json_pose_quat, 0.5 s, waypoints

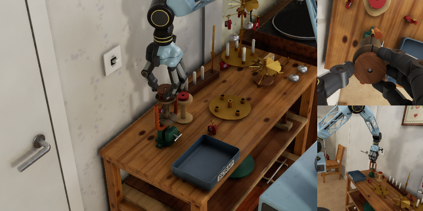R 699 1 226, 0 0 -100, -94 -34 0, 49, tips 0 -37 176, 30 19 179, 0 35 178, -30 15 179. Camera -300 1046 1223, 57 -57 -59, -73 -68 -4
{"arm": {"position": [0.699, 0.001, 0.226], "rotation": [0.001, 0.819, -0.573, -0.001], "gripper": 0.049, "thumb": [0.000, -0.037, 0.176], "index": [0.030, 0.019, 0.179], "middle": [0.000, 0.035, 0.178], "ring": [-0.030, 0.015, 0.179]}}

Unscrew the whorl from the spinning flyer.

{"arm": {"position": [0.700, -0.001, 0.226], "rotation": [0.001, 0.821, -0.571, 0.001], "gripper": 0.076, "thumb": [0.000, -0.055, 0.176], "index": [0.030, 0.027, 0.178], "middle": [0.000, 0.048, 0.178], "ring": [-0.030, 0.022, 0.178]}}
